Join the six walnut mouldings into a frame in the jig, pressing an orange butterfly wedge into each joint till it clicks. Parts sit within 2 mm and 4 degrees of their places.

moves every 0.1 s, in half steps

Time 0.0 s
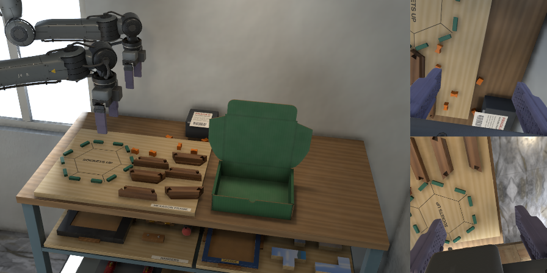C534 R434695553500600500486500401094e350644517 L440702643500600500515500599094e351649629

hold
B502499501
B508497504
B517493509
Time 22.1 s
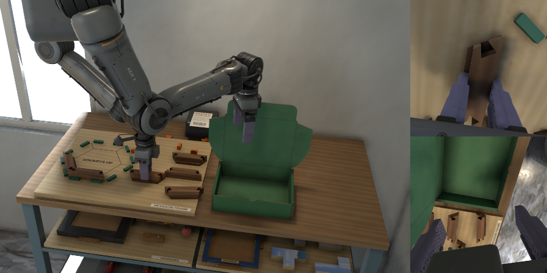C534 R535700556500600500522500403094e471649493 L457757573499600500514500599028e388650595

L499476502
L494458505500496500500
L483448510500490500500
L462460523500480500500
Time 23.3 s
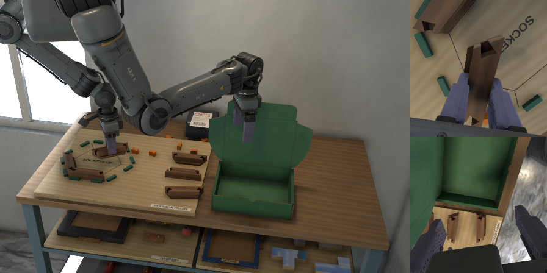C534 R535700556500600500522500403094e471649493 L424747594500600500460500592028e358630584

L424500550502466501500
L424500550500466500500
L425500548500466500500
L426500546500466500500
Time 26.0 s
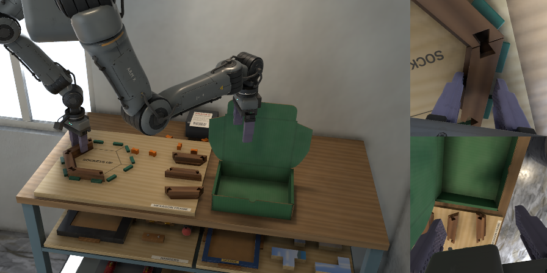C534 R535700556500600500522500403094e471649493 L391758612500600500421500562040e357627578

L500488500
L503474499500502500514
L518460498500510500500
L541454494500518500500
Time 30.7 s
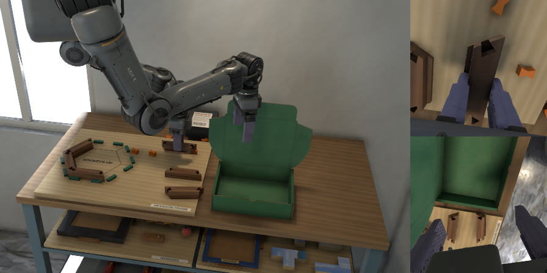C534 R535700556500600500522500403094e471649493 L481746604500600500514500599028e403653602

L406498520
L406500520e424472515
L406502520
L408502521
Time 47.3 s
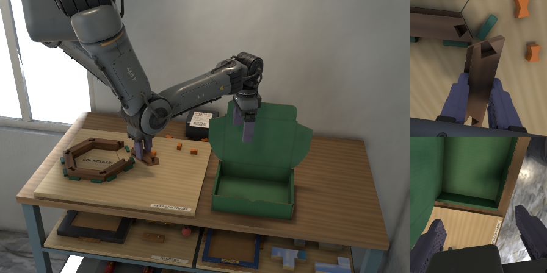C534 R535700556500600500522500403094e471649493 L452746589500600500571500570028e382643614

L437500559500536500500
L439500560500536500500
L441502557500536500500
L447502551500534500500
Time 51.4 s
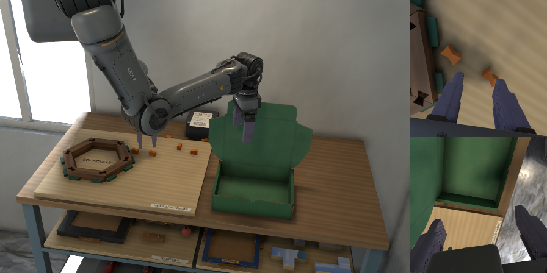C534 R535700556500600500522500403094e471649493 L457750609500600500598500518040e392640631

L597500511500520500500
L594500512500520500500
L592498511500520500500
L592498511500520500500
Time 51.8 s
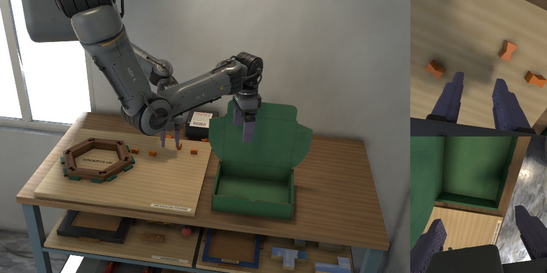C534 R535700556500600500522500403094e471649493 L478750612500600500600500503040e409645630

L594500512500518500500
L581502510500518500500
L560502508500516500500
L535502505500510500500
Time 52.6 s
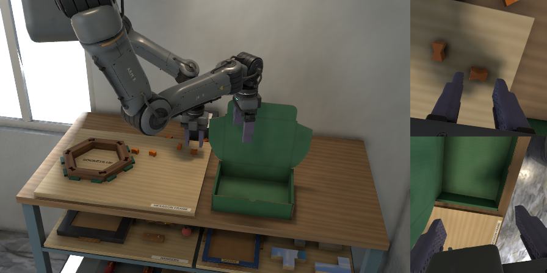C534 R535700556500600500522500403094e471649493 L497751614500600500599500486040e429646627

L500506500
L500514500
L500524500
L500530500
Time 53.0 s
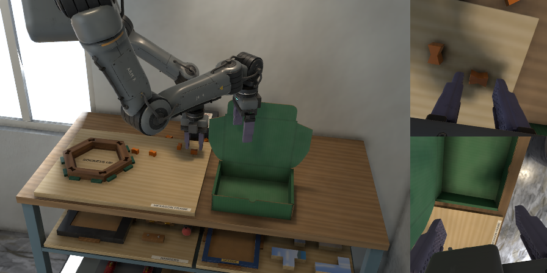C534 R535700556500600500522500403094e471649493 L497755614500600500599500486040e430647627

L500524500
L500514500500500500460
L500506500
L500502500
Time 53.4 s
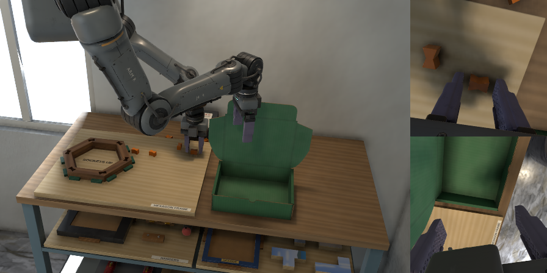C534 R535700556500600500522500403094e471649493 L497758614500600500599500486040e432647625

L500502500
hold
hold
hold
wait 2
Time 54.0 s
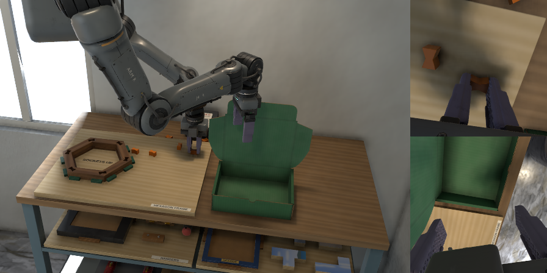C534 R535700556500600500522500403094e471649493 L497758614500600500599500486023e432647625

L500490500502500501500
L497476501504500501500
L488458496506496502500
L472446488506492502500
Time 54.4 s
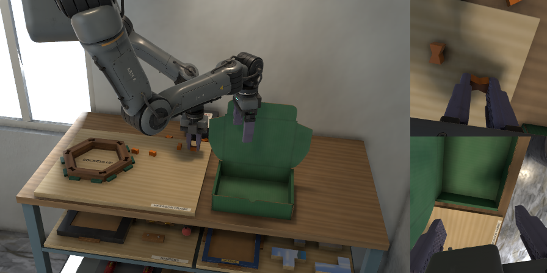C534 R535700556500600500522500403094e471649493 L497754614500600502599500487023e428647627

L449456472506490502500e434504500
L426476459506486502500
L415492451508484503500
L415498451508484503500
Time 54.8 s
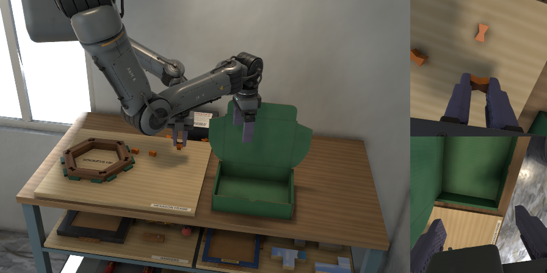C534 R535700556500600500522500403094e471649493 L482746606498600508600503497023e413647627

L416500449506484502500
L415502451506484502500
L414502452507486505500
L415500451507486505500
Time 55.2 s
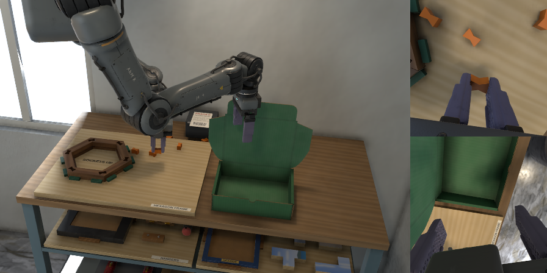C534 R535700556500600500522500403094e471649493 L463746595494599512599504509023e402645626

L415500451506484502500
L414500452506484502500
L415500451507484505500
L416500449507484505500
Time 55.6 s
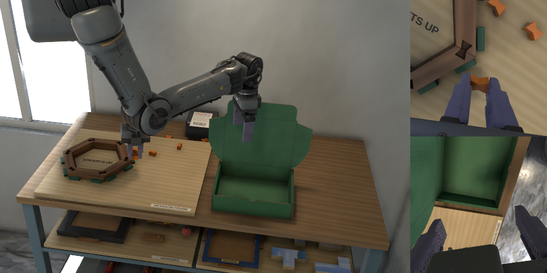C534 R535700556500600500522500403094e471649493 L446746585491598516598505520023e396643628

L414500448505486503500
L415500453505486503500
L426500459505486506500
L439502465505486506500
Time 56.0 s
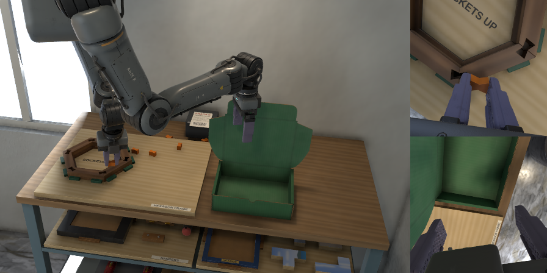C534 R535700556500600500522500403094e471649493 L426746574485597519594508533023e395643628

L461508475505490503500
L482512490503496502500
L497510498
L498506499
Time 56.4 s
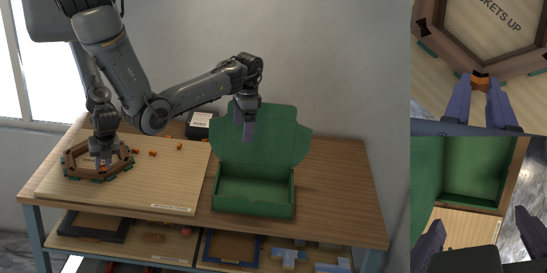C534 R535700556500600500522500403094e471649493 L421748570482596521592509537023e395644625

hold
L502502501
hold
hold
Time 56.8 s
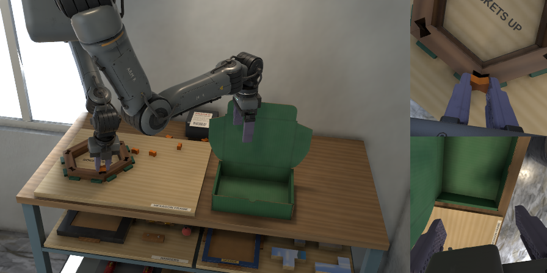C534 R535700556500600500522500403094e471649493 L421748570482596521592509537023e395644625

L498506503
L497514508
L498514506
L502508501
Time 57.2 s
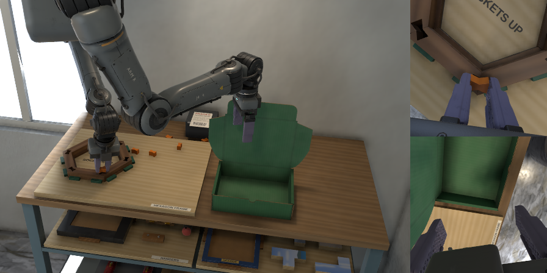C534 R535700556500600500522500403094e471649493 L420750571482596521592509537023e395644625

L503504499
L504502501
L503502499502500494500
L499504497502502490500
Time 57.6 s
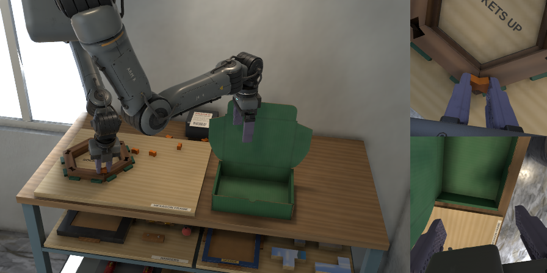C534 R535700556500600500522500403094e471649493 L421751571483596521592508537023e397645625

L499504497502502490500
L501502496498500489500
L499502497488500489500
L499504497480500491500
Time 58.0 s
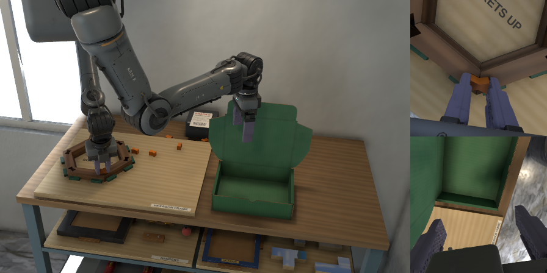C534 R535700556500600500522500403094e471649493 L421752571492598519593500537023e401644629

L499504497
hold
L499500497498502499500
hold
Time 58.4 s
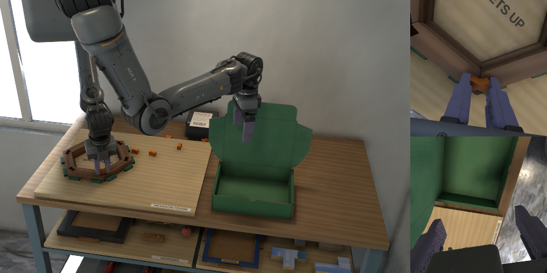C534 R535700556500600500522500403094e471649493 L420752571495599514593500537023e400642631

hold
L501502498492500497500
L500506500485500494500
L500506500483500493500
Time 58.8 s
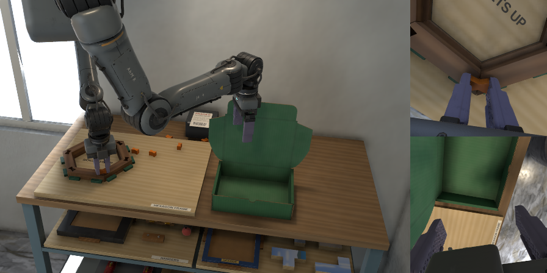C534 R535700556500600500522500403094e471649493 L420753571497600507593500536023e399641633

L500506500485500494510
L500504500491500496507
hold
hold
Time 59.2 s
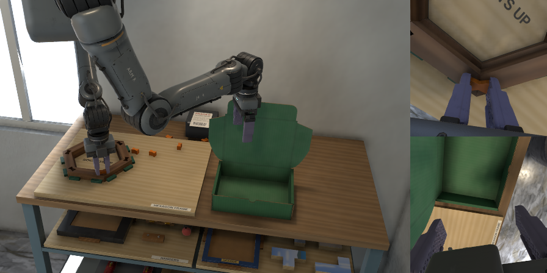C534 R535700556500600500522500403094e471649493 L420754571500600500593500536028e398639636

hold
hold
L502498501
L500488500
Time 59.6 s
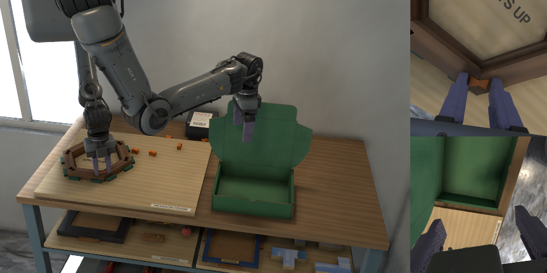C534 R535700556500600500522500403094e471649493 L420753571500600500593500536030e398639636

L500480500
L499486502
hold
hold
L500500500499500502470
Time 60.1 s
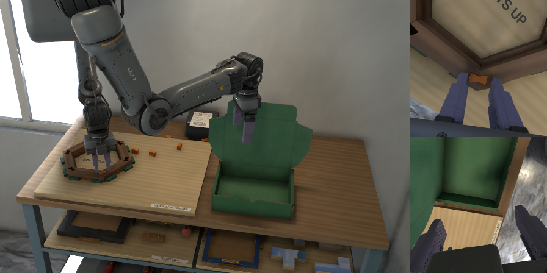C534 R535700556500600500522500403094e471649493 L420751571500600500593500536030e398638637

hold
hold
hold
hold
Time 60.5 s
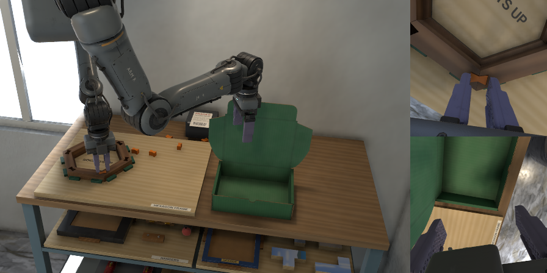C534 R535700556500600500522500403094e471649493 L421751571500600500593500536023e398638637

hold
hold
hold
L500502500
L500510500
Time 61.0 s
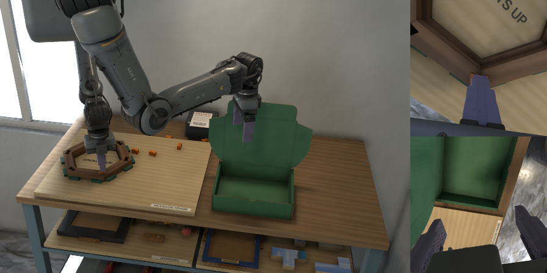C534 R535700556500600500522500403094e471649493 L420751571500600500593500536000e398638637

L500518500
L500520500
L501518498
L501518498
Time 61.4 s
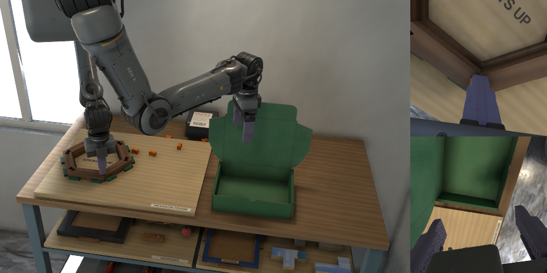C534 R535700556500600500522500403094e471649493 L420754572500600500593500536000e398639635

L501522498
L500526500
L500528500
hold
hold
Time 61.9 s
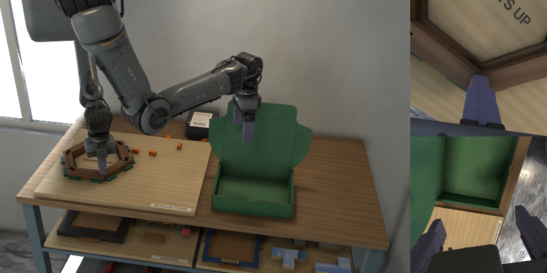C534 R535701556500600500522500403094e471649493 L420754572500600500593500536000e398639635

L501514498
L503500499500498500540
L516486511500490500500
L533474526498480499500
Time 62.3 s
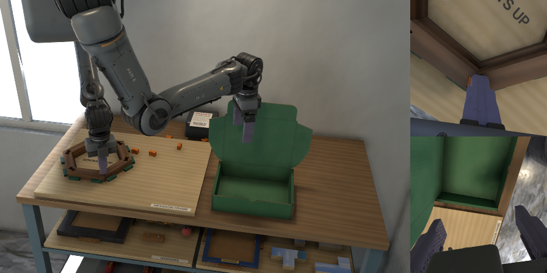C534 R535701556500600500522500403094e471649493 L422753572500600500592500539000e397639636

L554480545498470499500
L569492558500466500500
L579498562500464500500
L579500565500464500500
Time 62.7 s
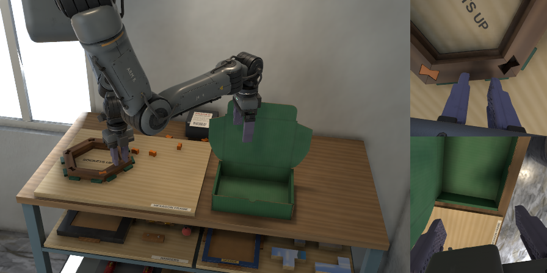C534 R535700556500600500522500403094e471649493 L436750584500600500579500561034e396636639

L579500565500466500500
L579500565500466500500
L580500563500464500500
L579500565500464500500
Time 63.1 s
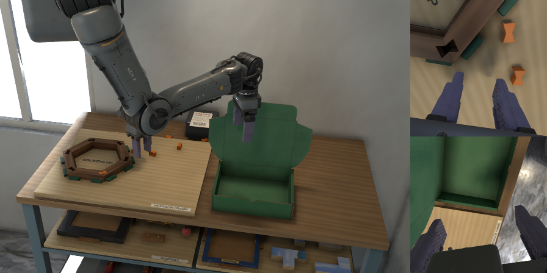C534 R535700556500600500522500403094e471649493 L451750597500600500563500578040e399638638

L580500563500466500500
L579502565500466500500
L580500563500464500500
L576500562500464500500
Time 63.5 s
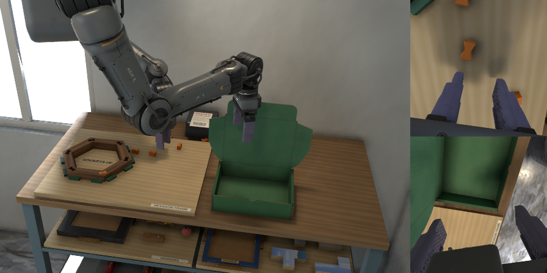C534 R535700556500600500522500403094e471649493 L471750613500600500536500593040e407642635

L567502554500468500500
L552502541500472500500
L532502524502480501500
L512502511502490501500
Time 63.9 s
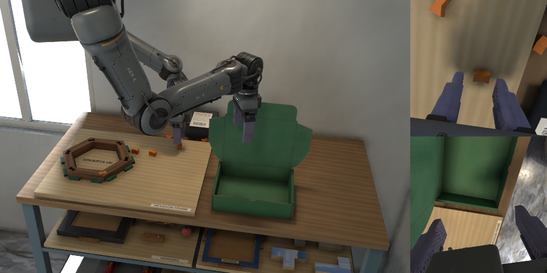C534 R535700556500600500522500403094e471649493 L482751622500600499517501599040e415644632

L503500502
hold
hold
hold
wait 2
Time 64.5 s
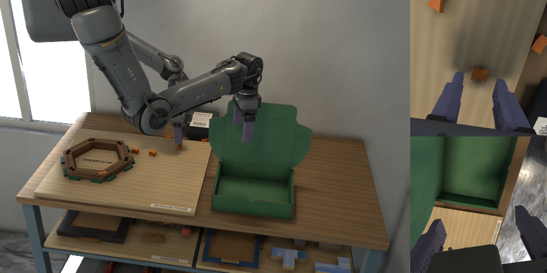C534 R535700556500600500522500403094e471649493 L483751622500600500514500599040e415645632

L499506502
L499516502
L500526500
L500532500
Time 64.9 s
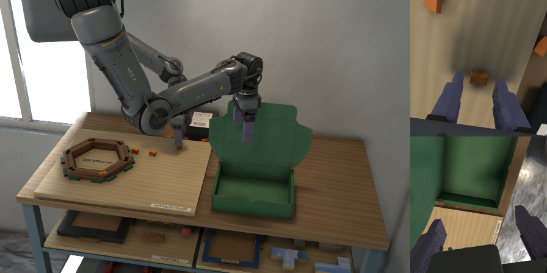C534 R535700556500600500522500403094e471649493 L483754623500600500514500599040e417645631

L500524500
L501512498500500500460
L502506501
L500504500
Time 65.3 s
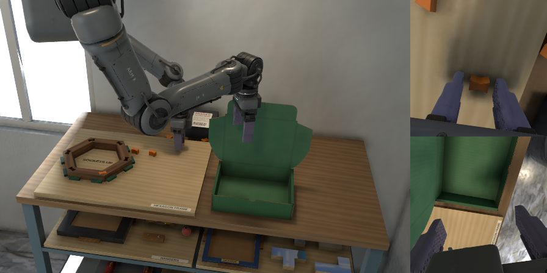C534 R535700556500600500522500403094e471649493 L483758623500600500514500599040e418646630

hold
hold
hold
hold
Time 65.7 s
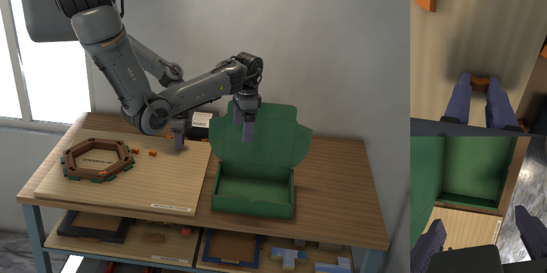C534 R535700556500600500522500403094e471649493 L483758623500600500514500599023e418646630

hold
hold
L499490502502500501500
L497476501502500504500
L487458494503500507500
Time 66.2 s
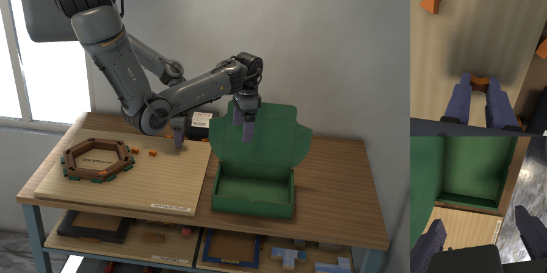C534 R535700556500600500522500403094e471649493 L483754623498600501514499599023e417645630

L475446483504500508500
L453458470506500509500e465494505
L433476456505500511500
L423490449503500509500
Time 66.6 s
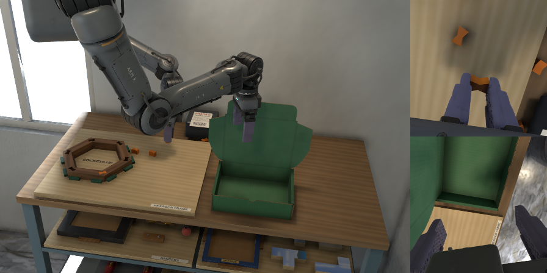C534 R535700556500600500522500403094e471649493 L473746617492600505514497599023e410644631

L421498445503500509500
L423502446505500511500
L423500446505500511500
L423500446505500511500
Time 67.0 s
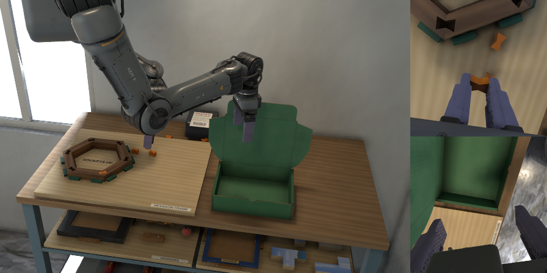C534 R535700556500600500522500403094e471649493 L454746603484598508515494599023e400644628

L423500449506500509500
L432500455504500508500
L443502463503500509500
L464506478503500507500
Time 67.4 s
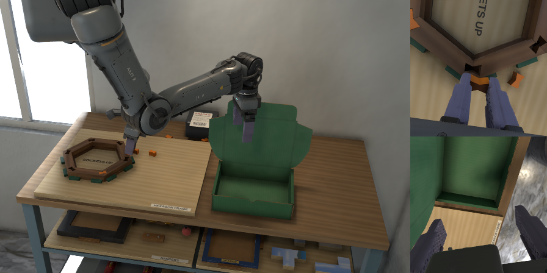C534 R535700556500600500522500403094e471649493 L441746594478597511515492599023e393644625

L485512490502500504500
L496510499
L501508498
hold
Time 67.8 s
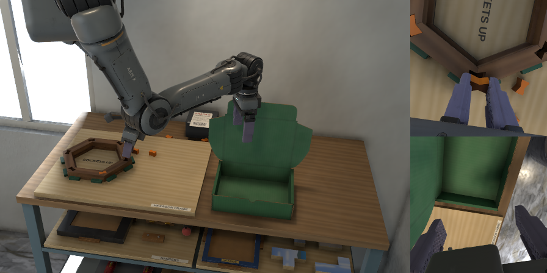C534 R535700556500600500522500403094e471649493 L439748593476596512515491598023e394644624

hold
hold
L494506501
L490514500
L492514502
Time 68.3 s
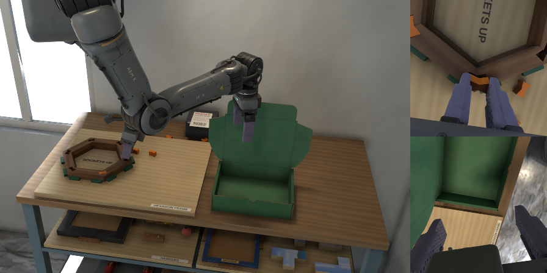C534 R535700556500600500522500403094e471649493 L438750593476596512515491598023e394644625

L497508501
L501504498
L501502496499500502500
L499504497494500501500
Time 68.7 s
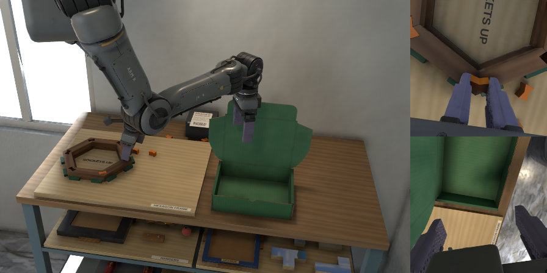C534 R535700556500600500522500403094e471649493 L437751593476596512516492598023e395644625

L500504500490500500500
L502502501488500499500
L506502502490498498500
L504504501494498488500
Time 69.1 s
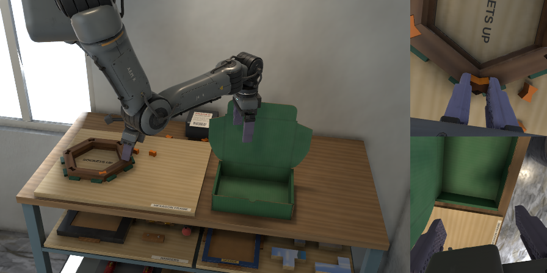C534 R535700556500600500522500403094e471649493 L438752593476597504515500599023e394644625

L501506503495500479500
L502502501497500483500
hold
L501500498
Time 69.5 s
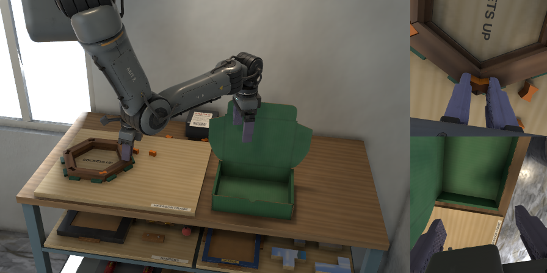C534 R535700556500600500522500403094e471649493 L438752593486599502515500599023e392640631

hold
L500502500499500497500
L500504500498500492500
L498504499499500484500
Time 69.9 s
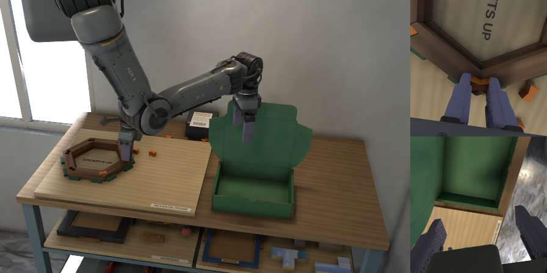C534 R535700556500600500522500403094e471649493 L438753593489599502515500599023e392639632

L498504499498500482500
L498504499497500483510
L498502499497500491507
hold
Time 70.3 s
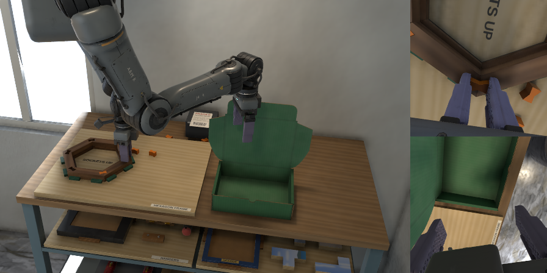C534 R535700556500600500522500403094e471649493 L437754593500600500515500599023e390635636

hold
hold
L499490502
L500480500500500500470
